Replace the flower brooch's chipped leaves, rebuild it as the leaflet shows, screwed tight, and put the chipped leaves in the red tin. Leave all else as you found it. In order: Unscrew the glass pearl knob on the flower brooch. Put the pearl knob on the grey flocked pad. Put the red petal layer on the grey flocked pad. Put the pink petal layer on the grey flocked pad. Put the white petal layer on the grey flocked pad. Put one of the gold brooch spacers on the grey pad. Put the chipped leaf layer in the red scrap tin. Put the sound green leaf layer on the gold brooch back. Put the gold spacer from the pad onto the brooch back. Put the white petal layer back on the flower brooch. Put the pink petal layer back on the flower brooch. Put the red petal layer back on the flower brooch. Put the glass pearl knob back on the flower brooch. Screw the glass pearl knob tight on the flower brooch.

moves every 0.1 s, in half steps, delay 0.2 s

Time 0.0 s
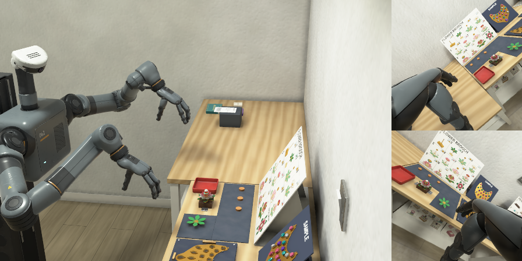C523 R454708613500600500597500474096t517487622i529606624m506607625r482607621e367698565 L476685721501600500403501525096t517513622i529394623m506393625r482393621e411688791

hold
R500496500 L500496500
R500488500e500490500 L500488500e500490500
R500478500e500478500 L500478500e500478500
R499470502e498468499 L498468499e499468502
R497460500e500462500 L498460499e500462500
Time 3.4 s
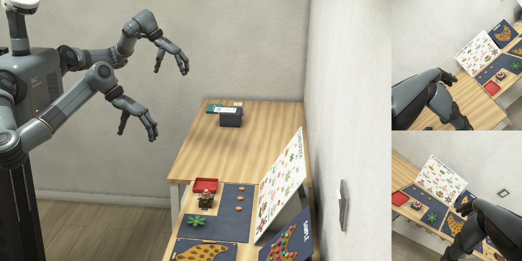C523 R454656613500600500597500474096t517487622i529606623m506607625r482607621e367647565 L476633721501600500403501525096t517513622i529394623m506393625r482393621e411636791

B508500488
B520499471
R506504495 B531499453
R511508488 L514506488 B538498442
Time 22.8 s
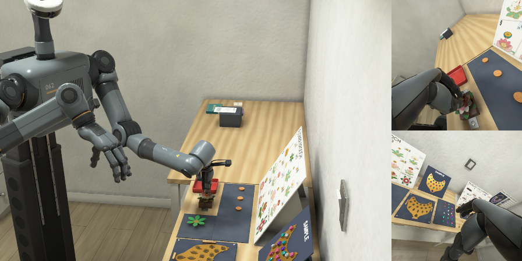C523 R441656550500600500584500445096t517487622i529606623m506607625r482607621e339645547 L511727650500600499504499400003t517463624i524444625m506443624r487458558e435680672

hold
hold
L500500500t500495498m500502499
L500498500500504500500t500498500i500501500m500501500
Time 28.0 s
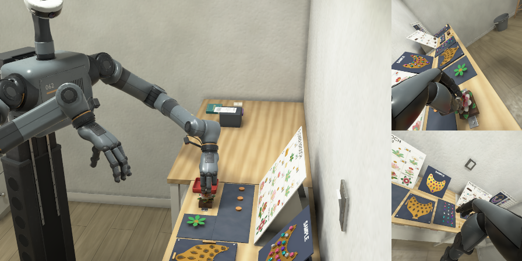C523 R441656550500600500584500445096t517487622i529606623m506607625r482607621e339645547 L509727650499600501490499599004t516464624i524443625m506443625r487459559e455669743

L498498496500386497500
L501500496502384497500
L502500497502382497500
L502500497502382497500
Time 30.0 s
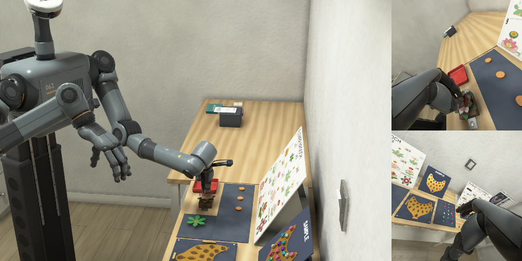C523 R441656550500600500584500445096t517487622i529606623m506607625r482607621e339645547 L511727650500600500507500400003t517463624i524444625m506444624r487458558e436680671

L502498501500510500500t500501500i500499500
L502498501500528500500t500502500i500498500m500498500e493518527
L502496501500556500500t500502500i500497500m500497500e494540567
L500496500499586502500t500503500i500496500m500496500e494554607
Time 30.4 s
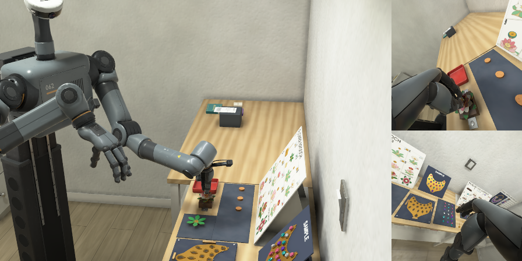C523 R441656550500600500584500445096t517487622i529606623m506607625r482607621e339645547 L511727650500600500504500400005t516465624i524443625m506443624r487458558e435680671

L496500499499606502500t500506500i501494500m500494501r500501504
L494502498499612502500r500501505e479540618
L494500498499610502500m500497500r500501506e492524625
L496498499499610502500t500501500r500501505
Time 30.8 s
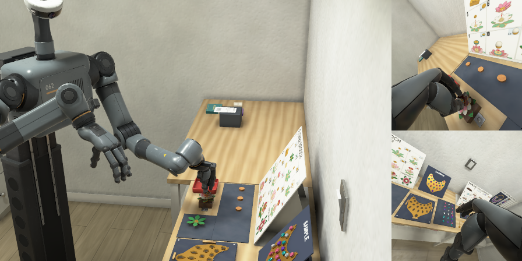C523 R441656550500600500584500445096t517487622i529606623m506607625r482607621e339645547 L511727650500600500446500416013t516468624i525439625m506438624r487458558e433690691

L497498500497612500500
L497498500496612502500r500500502e507484616
L499498502496612502500r500500501
L500496503497610500500
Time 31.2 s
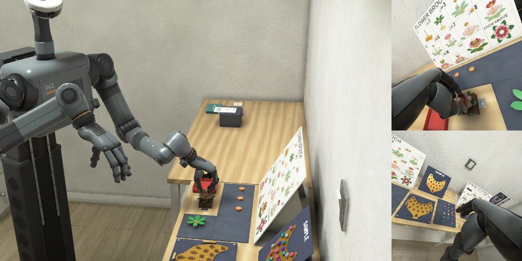C523 R441656550500600500584500445096t517487622i529606623m506607625r482607621e339645547 L509727650500600501401500485019t516471624i525436625m506435624r487460565e431693717

L500496503497610500500r500500501
L503496502496612502500
L506496502496608502500
L508496503496606502500
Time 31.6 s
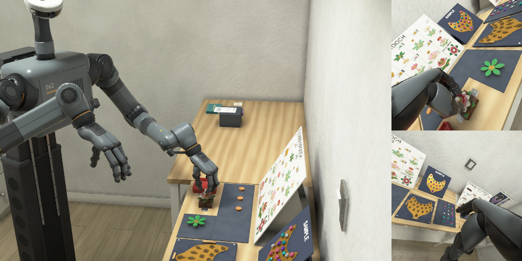C523 R441656550500600500584500445096t517487622i529606623m506607625r482607621e339645547 L508727650500600502424498565019t516471624i525436625m506435624r487460566e438684738

L508496503496604502500
L509494501496604502500
L508494499496606502500
L507494497496610502500
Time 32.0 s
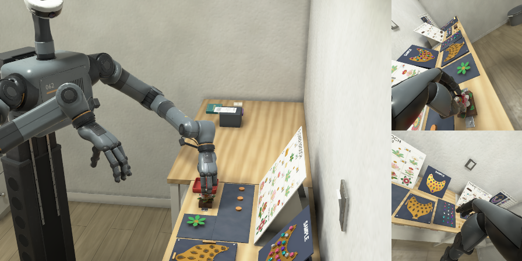C523 R441656550500600500584500445096t517487622i529606623m506607625r482607621e339645547 L508728650500600502496498600019t516471624i525436625m506435624r487460567e455668743

L506494499499612502500
L505494496499612502500
L505494496499596502500
L502496497502564501500
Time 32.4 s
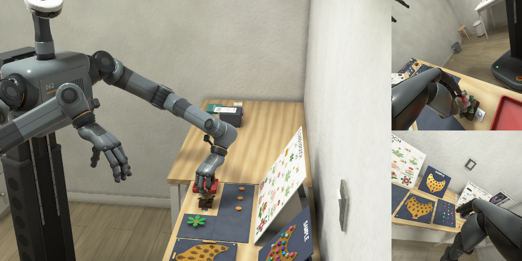C523 R441656550500600500584500445096t517487622i529606623m506607625r482607621e339645547 L509728651501600500571499571019t516471624i525436625m506435624r487460567e467663726

L501500498502534501500
L503498500500514500500
hold
hold
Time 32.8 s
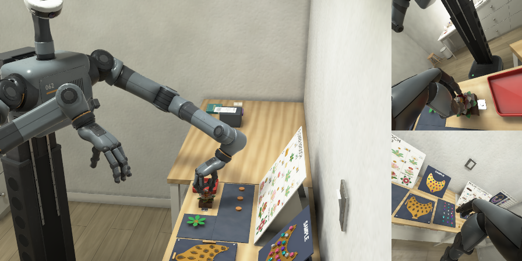C523 R441656550500600500584500445096t517487622i529606623m506607625r482607621e339645547 L509728650500600500597500526019t516471624i525436625m506435624r487460567e472660711

hold
Lt500493500i499506500m500505500
L498500499
Lt500493499i499506499m500505500
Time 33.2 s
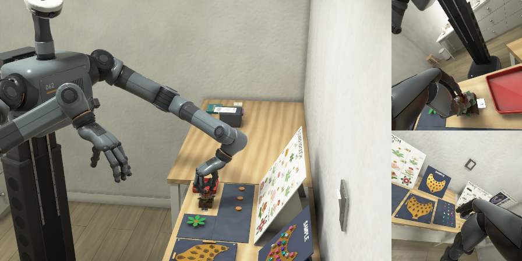C523 R441656550500600500584500445096t517487622i529606623m506607625r482607621e339645547 L510728651500600500597500524019t516471624i525436625m506435624r487460567e472660710

Lt500493499i499507499m500505500
Lt500499500i500501500m500505500
Lt501498500m500501500
Lt501494498i500502499m500501499r500500499
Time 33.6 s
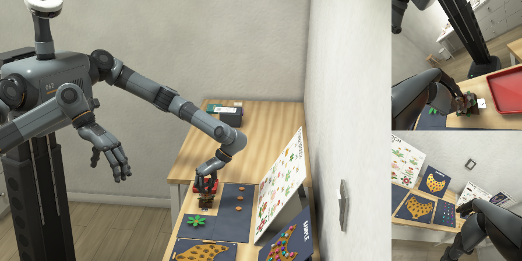C523 R441656550500600500584500445096t517487622i529606623m506607625r482607621e339645547 L510728650500600500597500524007t516465624i525442625m506441625r487460567e472660710

Lr500500497
L500500500500488500500t501493498i500504499m500503499e501496513
L500500500500462500500r500500497
L499502502500432500500r500500497
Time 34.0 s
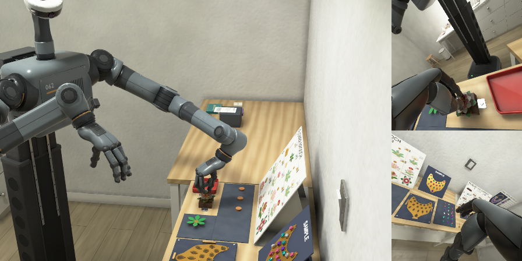C523 R441656550500600500584500445096t517487622i529606623m506607625r482607621e339645547 L510728650500600500597500524006t517464624i525442625m506441625r487460566e472660710

L497502500501404498500
L497500500501388498500t501492498i500504499r500499497
L497500500498382499500t501491498m500503499
L498500499498386499500r500499498
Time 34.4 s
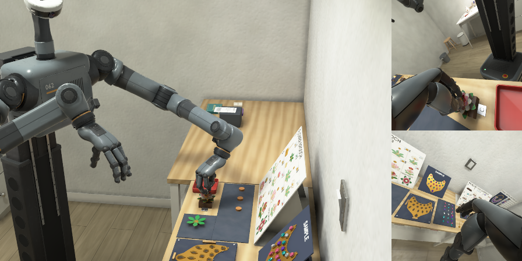C523 R441656550500600500584500445096t517487622i529606623m506607625r482607621e339645547 L510728650501600501574499567005t516464624i524442625m506442625r487460562e468662724

L497500498498392499500m500504498r500499498e436534565
L497500498498396499500
L497498498500396497500e429558516
L498498496500394497500
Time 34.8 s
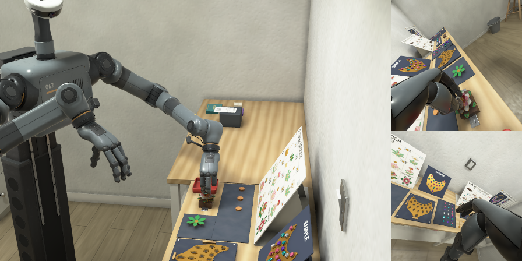C523 R441656550500600500584500445096t517487622i529606623m506607625r482607621e339645547 L509727650500600501497499600005t516464624i524442625m506442625r487459559e456667743

L501498496500390497500
L501498496502384497500
L502500497502382497500
L502500497502382497500
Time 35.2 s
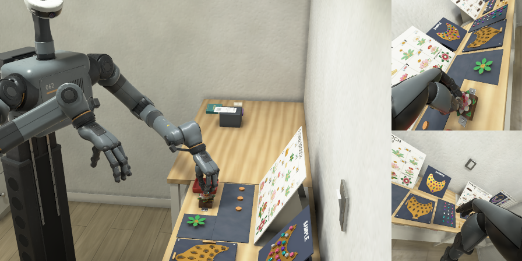C523 R441656550500600500584500445096t517487622i529606623m506607625r482607621e339645547 L509727650499600500426499567005t516464624i524442625m506442625r487458558e441682741

L504500498504382498500
L503500500504382498500e500512380
L503500500504384498500e517494384
L504500501504384498500
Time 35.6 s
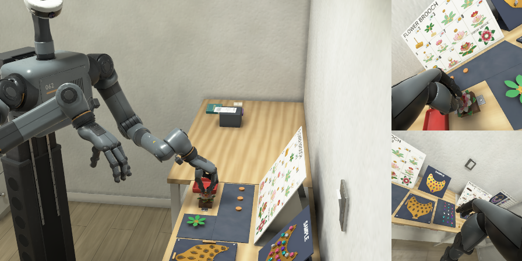C523 R441656550500600500584500445096t517487622i529606623m506607625r482607621e339645547 L510727650499600499401499483005t516464624i524442625m506442625r487458558e432693718

L502500501503394500500
L502500501503406500500
L503498502503414500500e507458394
L502498501502424501500e495452390
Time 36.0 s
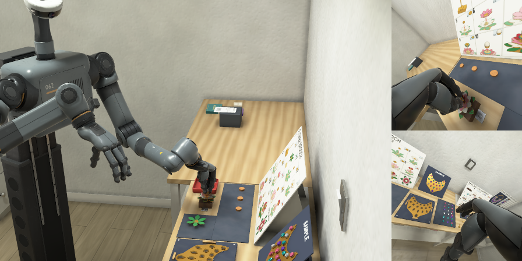C523 R441656550500600500584500445096t517487622i529606623m506607625r482607621e339645547 L511727650500600498448499415004t516464624i524443625m506442625r487458558e435690693

L494502498502442501500e499454413
L494502498503470500500
hold
hold
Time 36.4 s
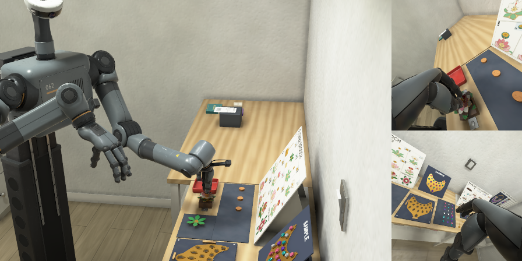C523 R441656550500600500584500445096t517487622i529606623m506607625r482607621e339645547 L511727650500600499503499400004t516463624i524443625m506442625r487458558e436680672

L502500501
hold
hold
hold
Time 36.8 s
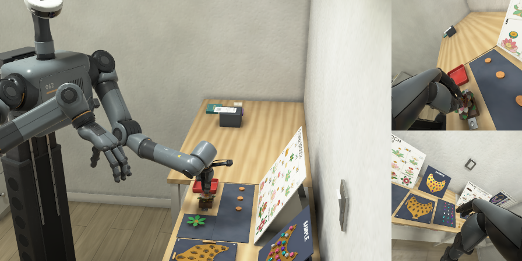C523 R441656550500600500584500445096t517487622i529606623m506607625r482607621e339645547 L511727650500600500507500400004t516463624i524443625m506442625r487458558e436679671

Lt502493498m500503499
L500498500499502502500t501497499i500502499m500501499
L500498500499516502500t500501500i500499500m500499500
L502498501500536500500e490530537
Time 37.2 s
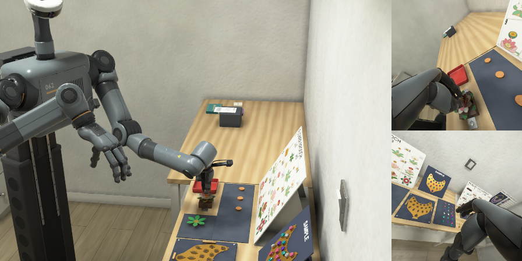C523 R441656550500600500584500445096t517487622i529606623m506607625r482607621e339645547 L511727650500600500506500400004t516463624i524443625m506442625r487458558e436679671

L502496501501568498500t500502500i500498500m500498500e494550587
L497498500500596500500t500502500i500497500m500497500e490556616
L493502500498610503500t500504500i500496500m500496500
L493500500498612503500t500506500i501494500m500494500r500501504e482534620
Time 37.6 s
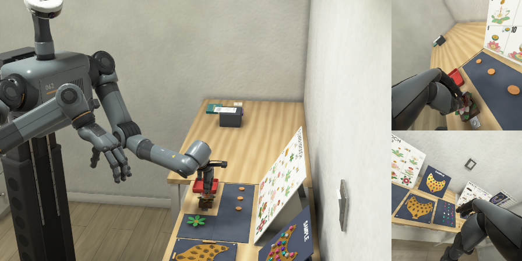C523 R441656549500600500584500445096t517487622i529606623m506607625r482607621e339645547 L511726650501600500477500403007t516465624i524442625m506441625r487458558e435686681

L494498498499612502500m500497500r500501505
L497500498499612502500i500497500r500501506e497506624
L497500500497612500500t501501500r500501504
L497498500497610500500r500501503
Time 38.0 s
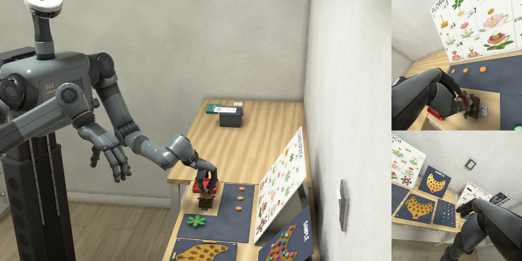C523 R441656550500600500584500445096t517487622i529606623m506607625r482607621e339645547 L510726650499600501412500452018t516470624i525436625m506436624r487459562e431693707

L499496502497610500500e526464605
L500496503496612502500r500500501
L502498504496612502500
L503498502496610502500
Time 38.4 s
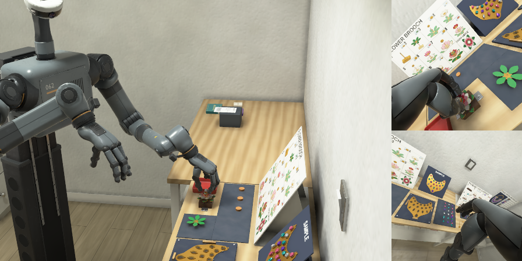C523 R441656550500600500584500445096t517487622i529606623m506607625r482607621e339645547 L509727649500600502406499535019t517471624i525435625m506436624r487460566e434689731

L506496502496608502500
L508496503496606502500e575430505
L508494503496604502500e566452474
L506494499496606502500e561468446
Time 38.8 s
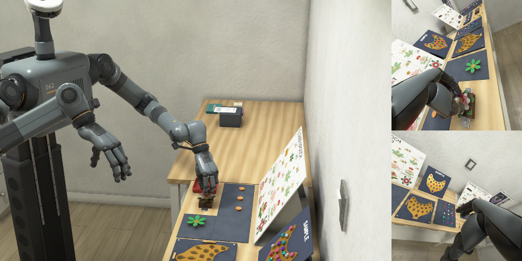C523 R441656550500600500584500445096t517487622i529606623m506607625r482607621e339645547 L508727650500600502464498593019t517471624i525435625m506436624r487460566e449673744

L506494499496608502500
L504496498498610503500
L505496496499610502500
L505496496499610502500e546466392
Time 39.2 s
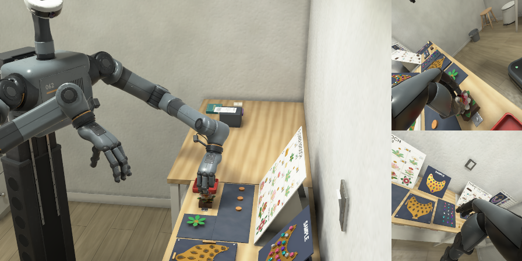C523 R441656550500600500584500445096t517487622i529606623m506607625r482607621e339645547 L509728651501600501543499590019t517471624i525435625m506436624r487460566e462666734

L504496498502584501500
L504498498502550501500
L503500500500524500500
L500498500500508500500
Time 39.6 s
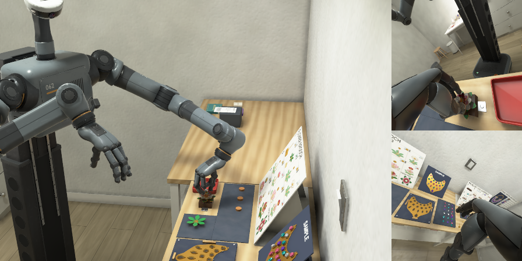C523 R441656550500600500584500445096t517487622i529606623m506607625r482607621e339645547 L510728650500600500594500535019t517471624i525435625m506436624r487460566e471660714

L500498503
R502500501
R500500500 L500498497
R498500499 L500498497
